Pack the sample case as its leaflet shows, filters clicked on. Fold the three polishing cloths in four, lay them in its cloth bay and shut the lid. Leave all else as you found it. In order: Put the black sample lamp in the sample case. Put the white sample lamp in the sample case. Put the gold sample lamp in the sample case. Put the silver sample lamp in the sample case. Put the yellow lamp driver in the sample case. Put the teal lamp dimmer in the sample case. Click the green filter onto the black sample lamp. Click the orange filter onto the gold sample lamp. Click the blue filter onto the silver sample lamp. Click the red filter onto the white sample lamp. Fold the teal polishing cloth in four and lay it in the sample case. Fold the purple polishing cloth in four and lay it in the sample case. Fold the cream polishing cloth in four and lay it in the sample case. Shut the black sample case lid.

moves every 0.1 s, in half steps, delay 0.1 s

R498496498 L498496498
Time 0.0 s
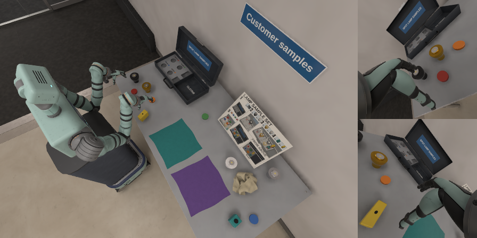C564 R442750401500600500575500566081t513490603i518589604m503590605e406766349 L388758459500600500425500434081t513510603i518411604m503410605e343771409

L504500504e490502515
L508506517e478504538
L517512532e461504564
L525518547e451498587
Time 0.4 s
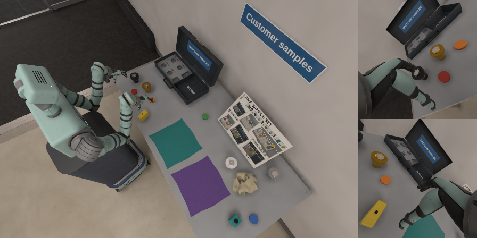C564 R442750401500600500575500566081t513490603i518589604m503590605e406766349 L391760463499600500425499434081t513510603i518411604m503410605e339771417

L530522555e446490597
L534526562e452482591
L533526564e473478569
L536524562e491476551
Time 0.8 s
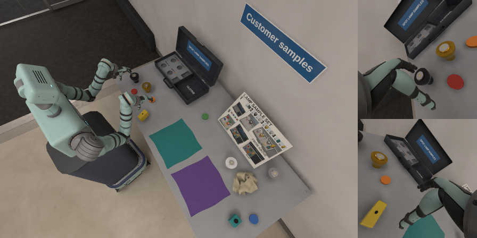C564 R442750402500600500575500566081t513490603i518589604m503590605e406766350 L398766477499600499425499434081t513510603i518411604m503410605e330768435

L534522556e500478540
L529518549e505480531
L522514539
L515508526
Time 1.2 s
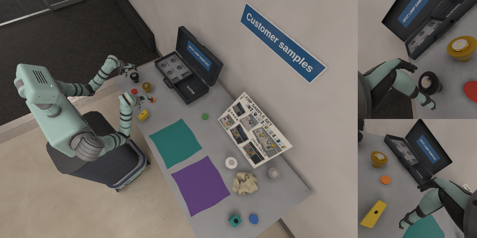C564 R442750401500600500575500566081t513490603i518589604m503590605e406766350 L404771488499600499425499434081t513510603i518411604m503410605e331763442

L507502513
hold
hold
hold
R500498498
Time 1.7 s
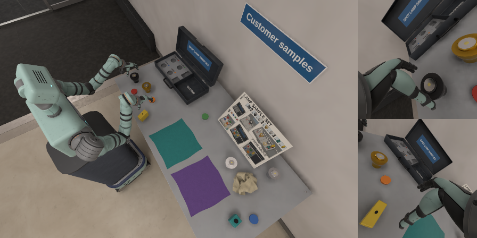C564 R442750401500600500575500566081t513490603i518589604m503590605e406766350 L405772490500600500425500434081t513510603i518411604m503410605e331763443

hold
L500494496
hold
hold
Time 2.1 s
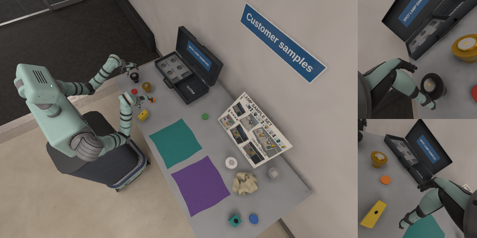C564 R442750401500600500575500566081t513490603i518589604m503590605e406766349 L405771490500600500425500434081t513510603i518411604m503410605e332763443

hold
L500506496
L500516498
L498528498
L498538498
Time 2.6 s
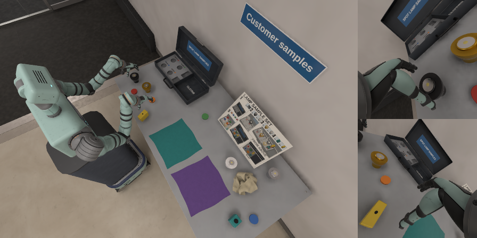C564 R442750401500600500575500566081t513490603i518589604m503590605e406766349 L405774490500600500425500434081t513510603i518411604m503410605e330763443

L498540498
L500536498
L500524498
L498516496
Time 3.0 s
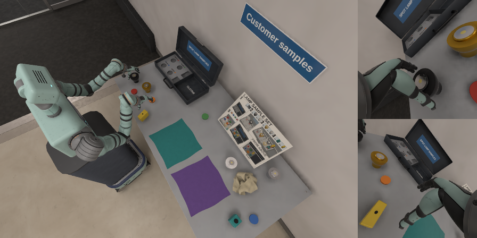C564 R442750401500600500575500566081t513490603i518589604m503590605e406766350 L405783490500600500425500434081t513510603i518411604m503410605e328765441

hold
L500498498
hold
hold
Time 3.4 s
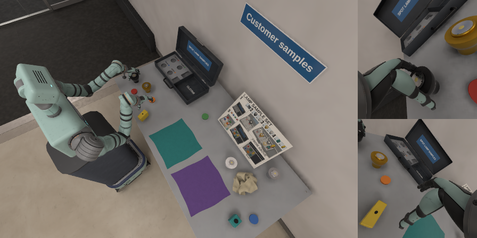C564 R442750401500600500575500566081t513490603i518589604m503590605e406766349 L405785490500600500425500434081t513510603i518411604m503410605e327765441

Lt500498501i500502501m500503500
Lt500495501i500505501m500505500
Lm500505500
Lt500495500i500506500m500505500
Lt500494500i500505500m500505500
Lt500494500i500505500m500505500
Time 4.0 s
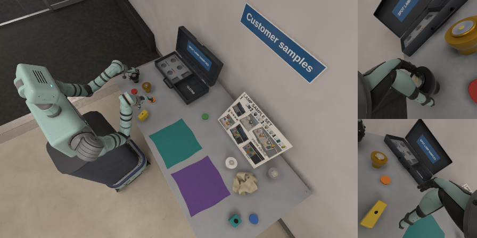C564 R442750401500600500575500566081t513490603i518589604m503590605e406766349 L405785490500600500425500434074t513504604i518418605m504417605e327765441

Lt500494500i500505500m500505500
Lt500499500i500501500m500505500
Lt500495500i500502500m500501500
Lt500486501i500507501m500503500
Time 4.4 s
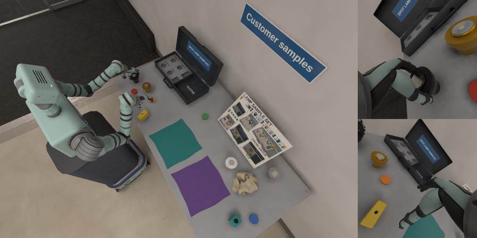C564 R442750401500600500575500566081t513490603i518589604m503590605e406766349 L405785490500600500425500434068t513501604i518421605m504421605e327765441

Lt500478500i500513501m500505500
Lt501477500i499515501m500507500
Lt501477499i499517500m500508500
hold
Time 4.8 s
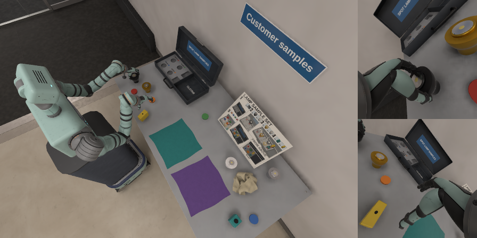C564 R442750401500600500575500566081t513490603i518589604m503590605e406766350 L405785490500600500425500434064t513498605i518422605m503421605e327765441

hold
hold
hold
hold
L498480498
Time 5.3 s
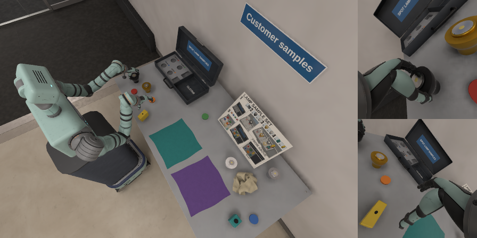C564 R442750401500600500575500566081t513490603i518589604m503590605e406766349 L405785490500600500425500434064t513498605i518421605m503421605e327765441

L498462498502500500500
L500440496
L500424496
L498422498
